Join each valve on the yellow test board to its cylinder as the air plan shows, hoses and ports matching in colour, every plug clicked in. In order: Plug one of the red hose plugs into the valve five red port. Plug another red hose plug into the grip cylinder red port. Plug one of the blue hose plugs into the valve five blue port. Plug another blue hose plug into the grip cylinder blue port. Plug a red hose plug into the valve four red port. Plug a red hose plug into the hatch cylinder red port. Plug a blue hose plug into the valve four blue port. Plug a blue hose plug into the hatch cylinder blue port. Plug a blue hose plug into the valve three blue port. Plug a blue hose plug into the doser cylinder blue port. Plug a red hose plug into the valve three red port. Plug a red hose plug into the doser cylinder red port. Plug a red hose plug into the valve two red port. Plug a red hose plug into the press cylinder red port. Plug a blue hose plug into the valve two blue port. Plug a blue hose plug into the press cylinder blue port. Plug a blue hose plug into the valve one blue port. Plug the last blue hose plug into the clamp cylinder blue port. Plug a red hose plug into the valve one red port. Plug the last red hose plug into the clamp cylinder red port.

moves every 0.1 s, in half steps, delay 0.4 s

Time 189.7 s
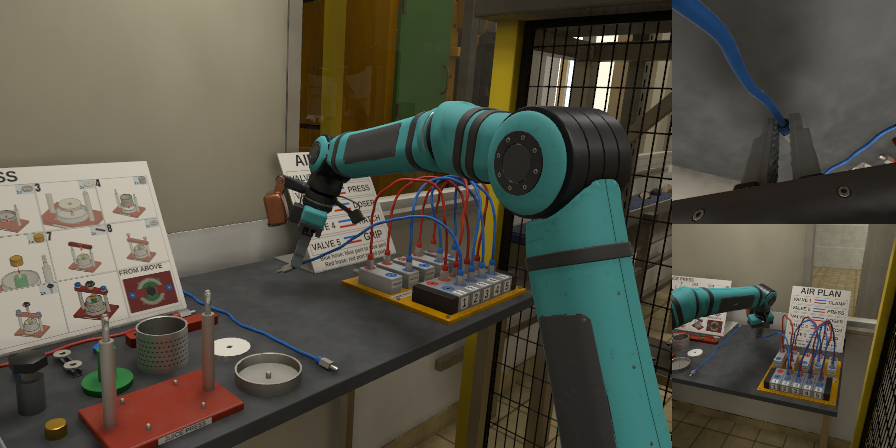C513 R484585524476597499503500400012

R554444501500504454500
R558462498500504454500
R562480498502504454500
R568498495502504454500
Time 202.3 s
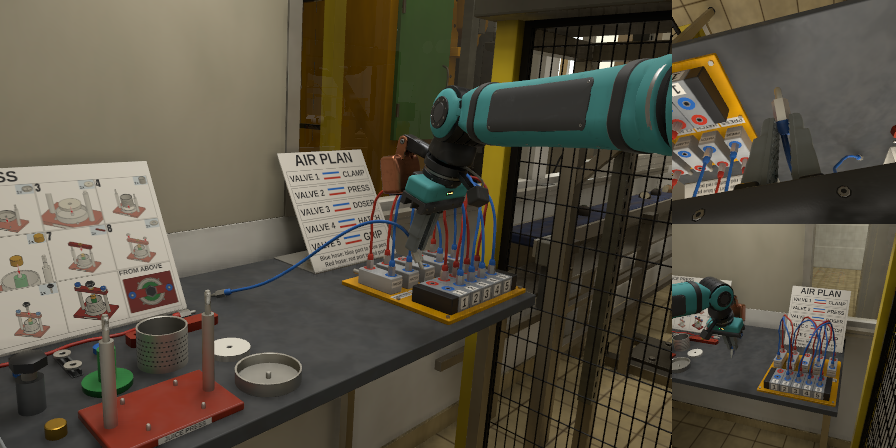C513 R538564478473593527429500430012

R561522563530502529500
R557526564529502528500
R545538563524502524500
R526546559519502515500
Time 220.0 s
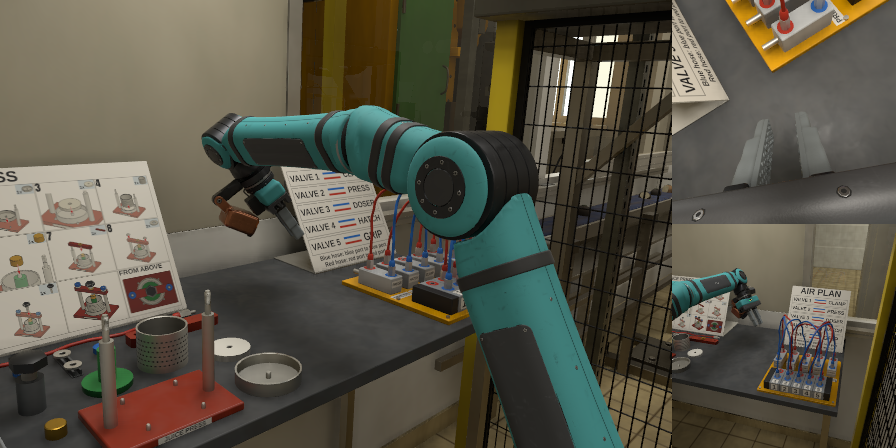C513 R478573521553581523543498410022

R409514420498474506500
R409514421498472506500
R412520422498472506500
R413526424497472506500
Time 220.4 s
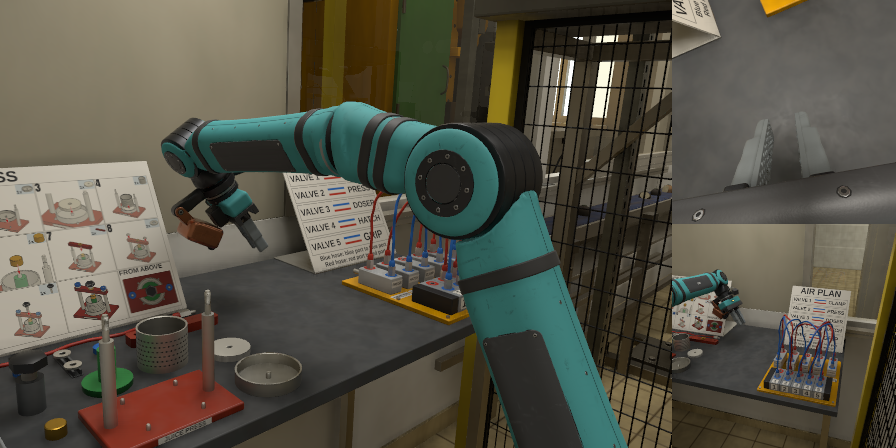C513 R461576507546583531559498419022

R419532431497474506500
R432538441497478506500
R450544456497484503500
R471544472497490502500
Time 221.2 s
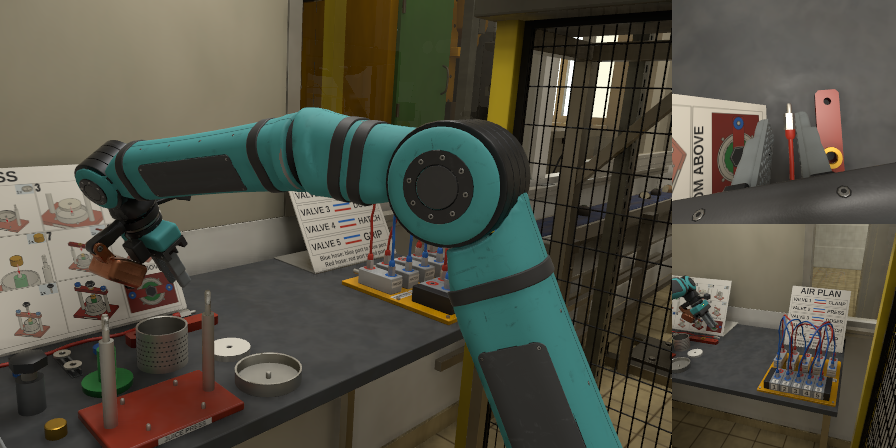C513 R432587482530586541581500441022

hold
hold
R503498500
R504498502
hold
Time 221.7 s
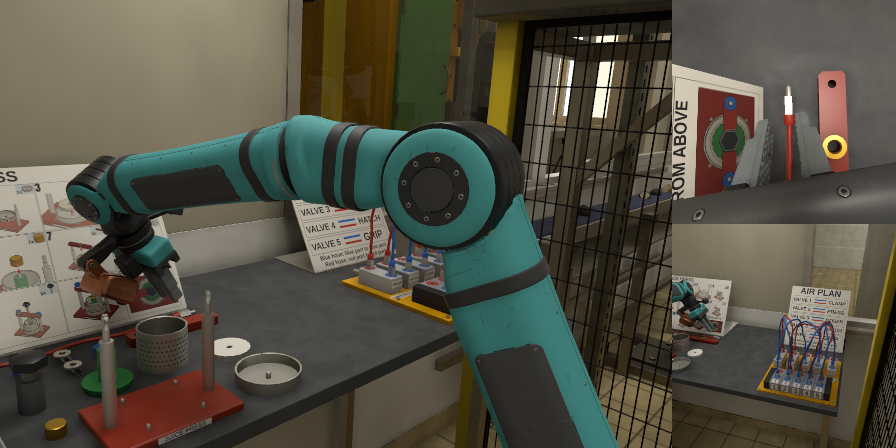C513 R430591481529586541582500442022

hold
hold
R506522501
R511544505
R512554506500498500500
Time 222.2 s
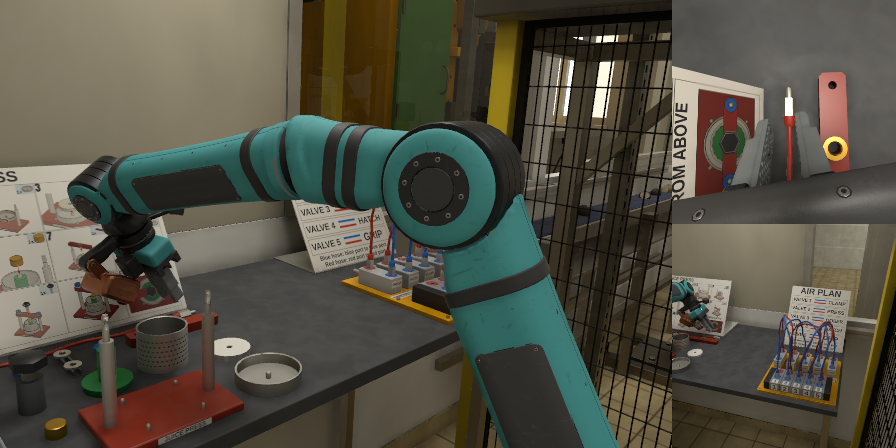C513 R431591481529586541582500442022

R509542506
R506524501
hold
hold
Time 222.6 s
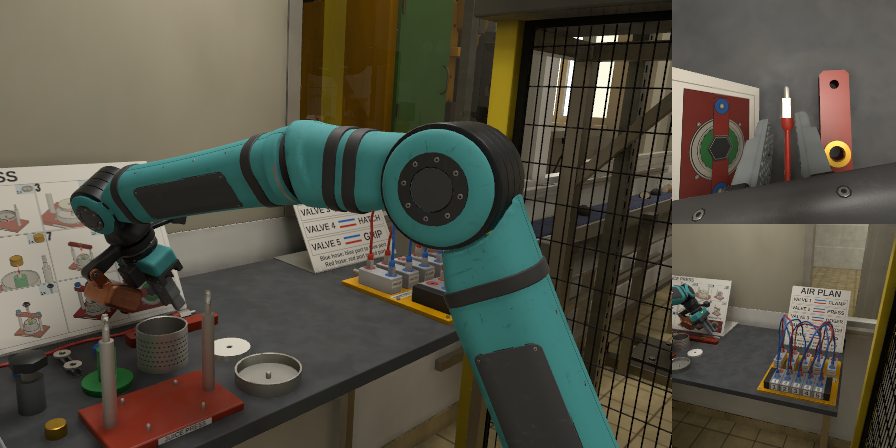C513 R432598482529586541582500442022

hold
R502496499499500503478
hold
hold
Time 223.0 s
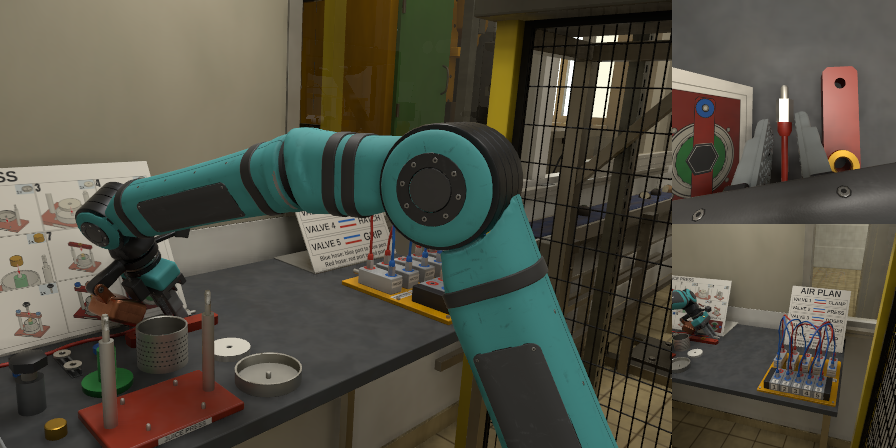C513 R432601482529586541582500443022

R503500500
hold
hold
R503500500500500500510
R503500500500500500506
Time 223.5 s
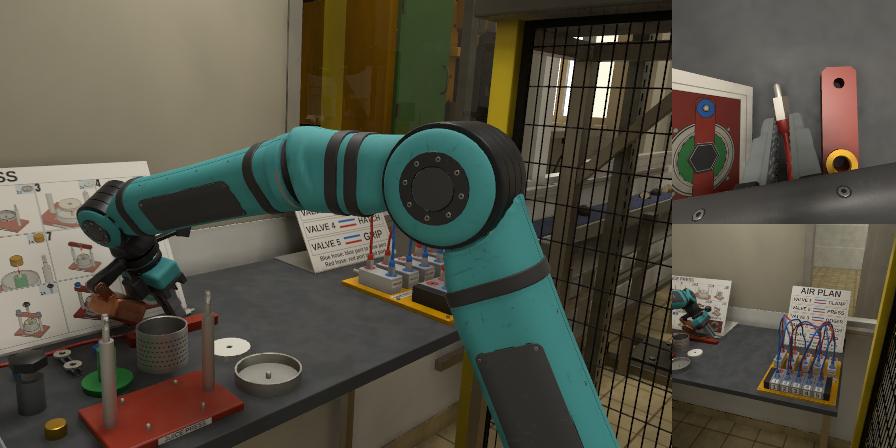C513 R432601482528587541582501443012

hold
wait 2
R503498500
R504498502
hold
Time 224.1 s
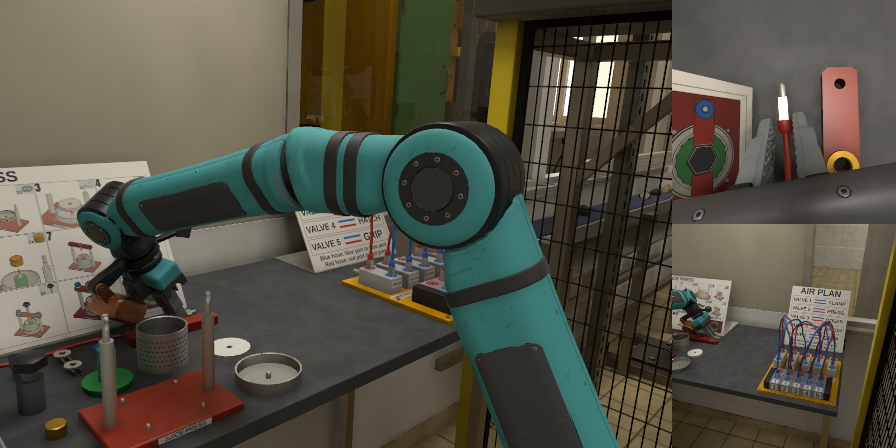C513 R432601483528587541582501443018

R503498500500500500482
hold
hold
hold
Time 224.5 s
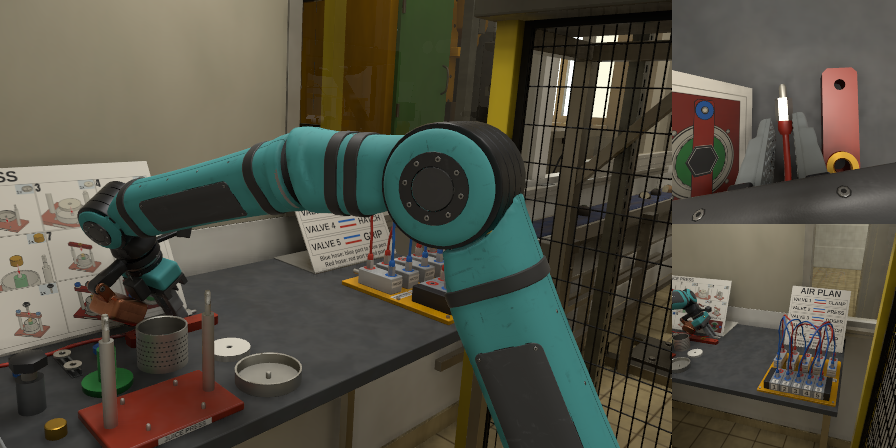C513 R433601483528587541582501443018

hold
hold
R506476505495504503500
R509450513489508508500
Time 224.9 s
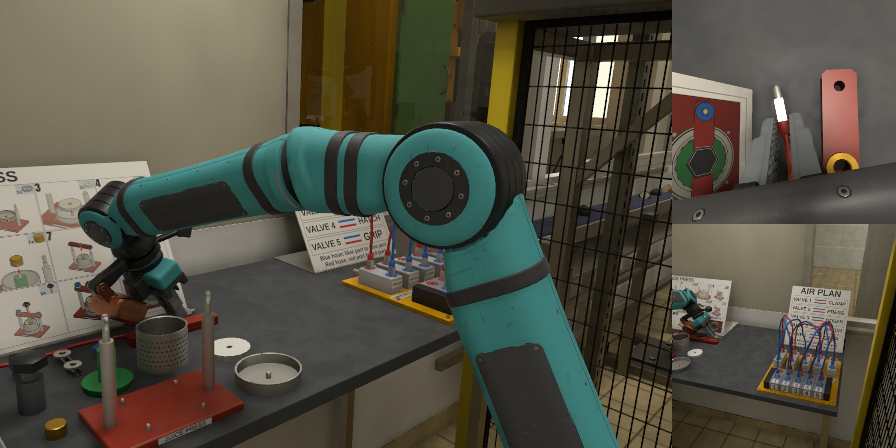C513 R433601483528587541582501443012

R518424522480512514500
R524414529477516519500
R529414535474518522500
R533420538473520524500
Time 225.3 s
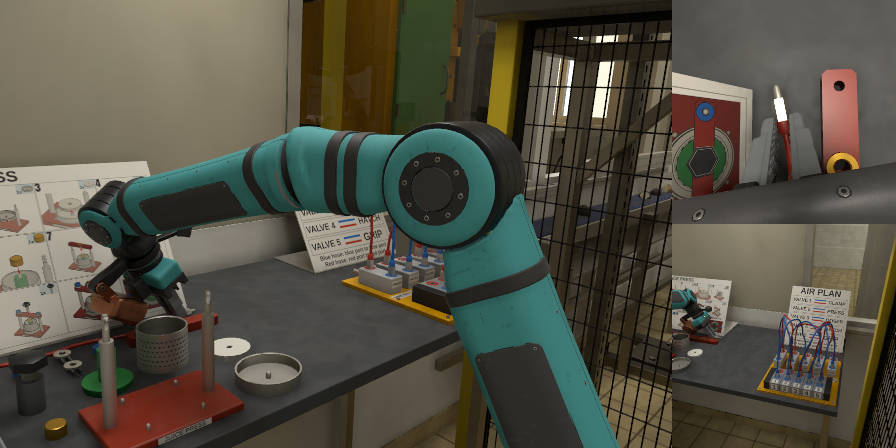C513 R433599483528588539581500442012

R534424537473520526500
R535426536473522527500
R538426536474522528500
R536428537475522529500
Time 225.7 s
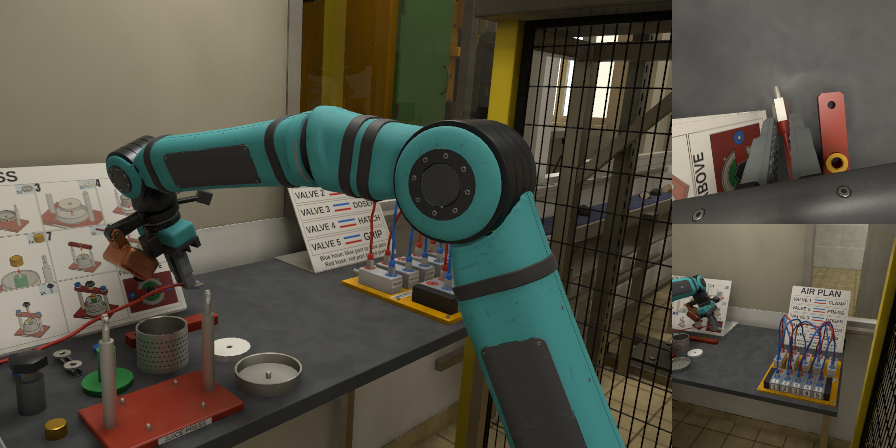C513 R437584489520595523575501434012

R536428537476520530500
R535428536478520531500
R538428536479522531500
R539430535480524532500
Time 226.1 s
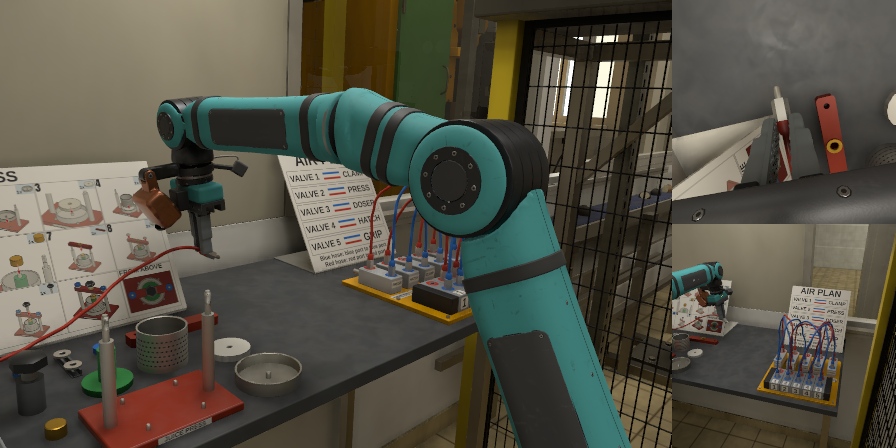C513 R444571496504600504565501424012

R539434535482524531500
R539440535483526532500
R540446536486528529500
R542452537490532529500
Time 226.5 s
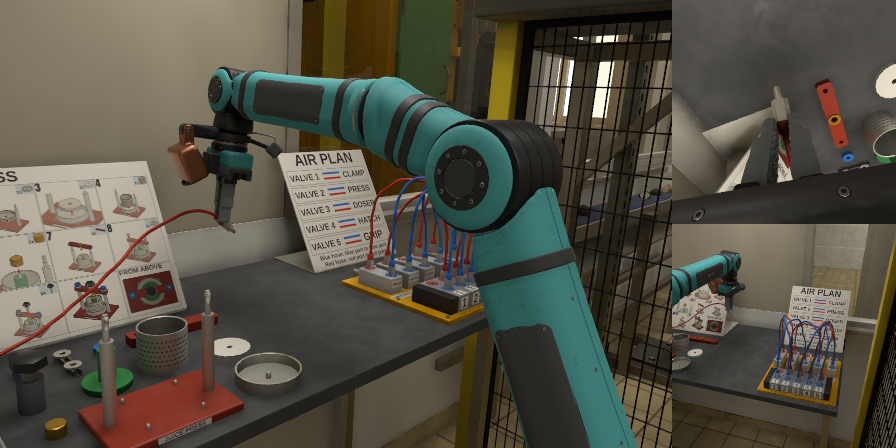C513 R450558503484598491553501415012

R541458535492534527500
R541462533494536528500
R542466532494536525500
R543466533496536524500
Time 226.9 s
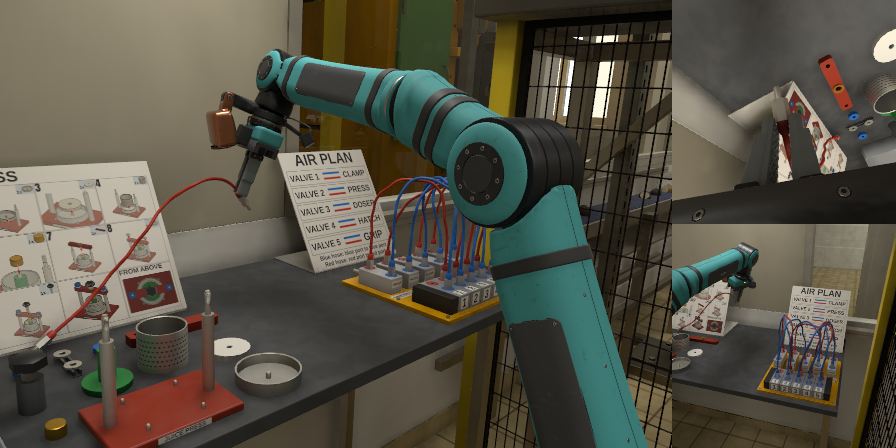C513 R458547510463592485538500407012

R543466532500536524500
R542468532501536526500
R544466531502536526500
R544468530502536524500
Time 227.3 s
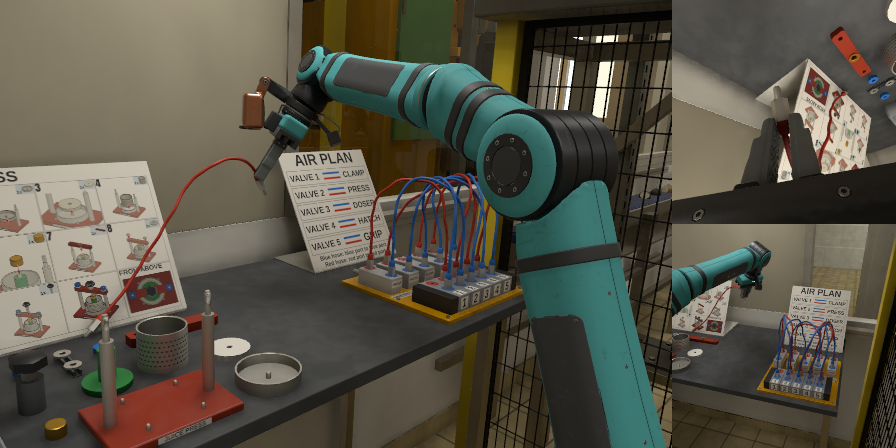C513 R465541517445583492515500401012

R543468528505536524500
R543472524506538521500
R545474517508540521500
R543480510506540517500
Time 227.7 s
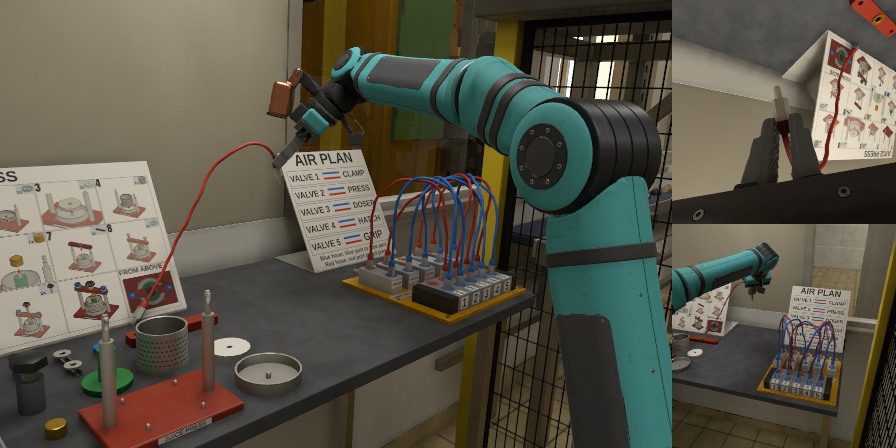C513 R474535524432573506492500400012

R544486501507542515500
R545490494507542512500
R545494484506544508500
R546498480506544506500
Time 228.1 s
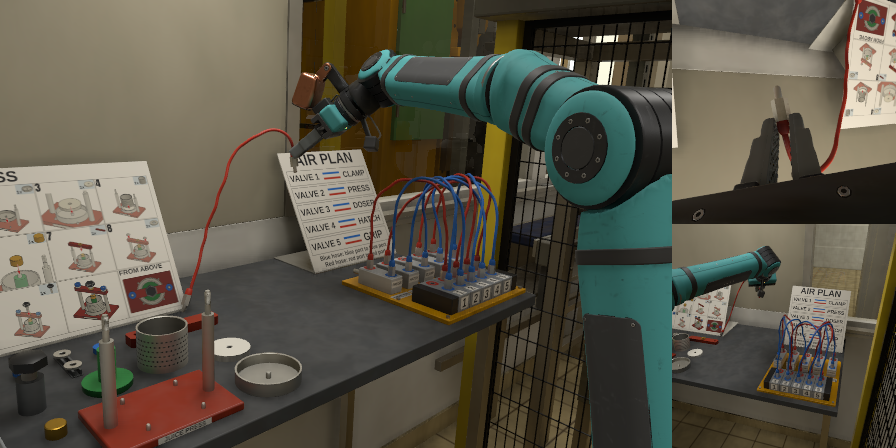C513 R482530529426562525468500405012

R543502475505544504500
R545504474505544504500
R545504472505544503500
R547508471506544503500
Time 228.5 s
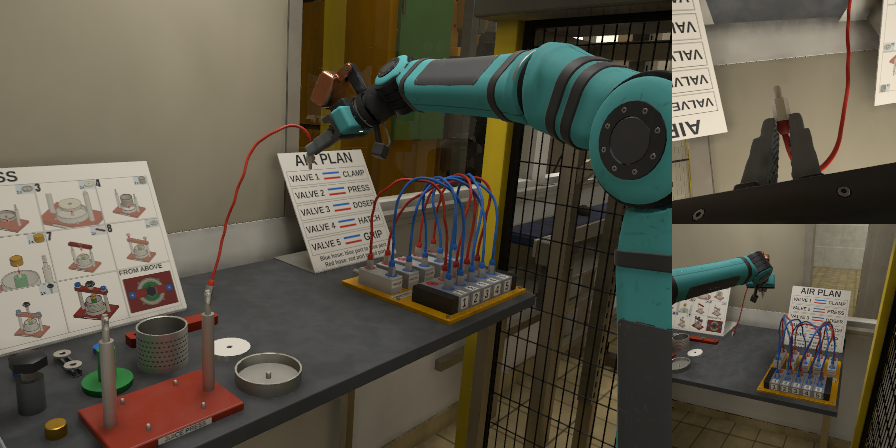C513 R490529528432556547444500417012

R549514469504544501500
R552520465504544501500
R554528461503544499500
R558534459503544499500
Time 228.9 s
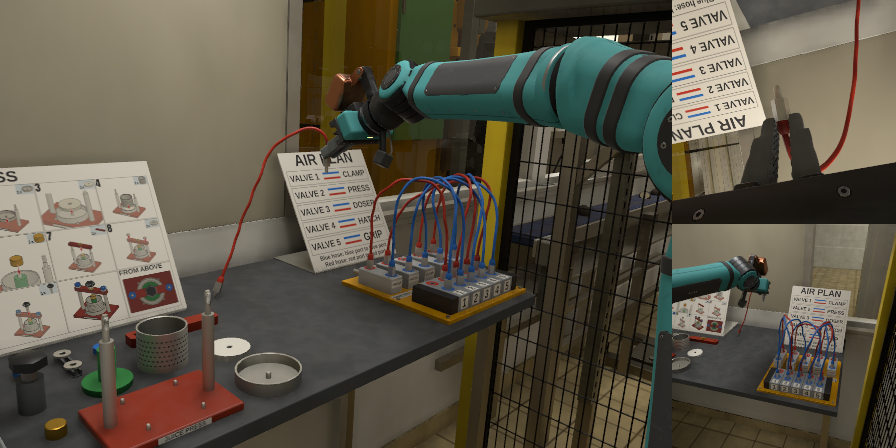C513 R498530524446552566423500436012

R563542457501546498500
R565544455501546498500
R567548454500546500500
R566548454500546500500
